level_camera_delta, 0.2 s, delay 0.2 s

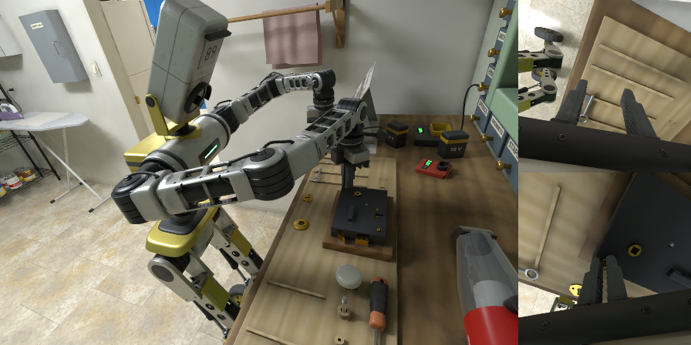R 190 449 626, -1 100 0, 29 0 -96, 7. L 177 428 876, 0 100 0, 98 0 -22, 45. Base. Camera 539, -7 52 85, 99 14 0

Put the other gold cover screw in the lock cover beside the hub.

R501505500500500499493 L500500500 B500500500
